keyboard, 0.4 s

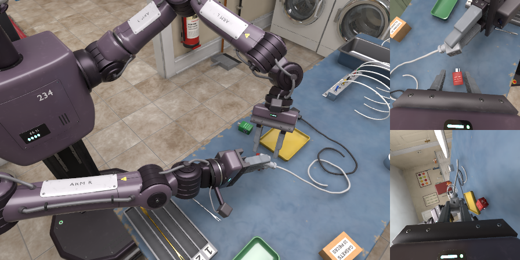R 158 539 369, 91 22 36, -27 96 9, 20. L 185 569 429, -16 86 -48, -89 9 46, 46. Camera 642, -1 75 67, 100 2 0

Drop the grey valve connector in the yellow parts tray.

R> x20 L> d5 r26 s11 k4 e14 l6
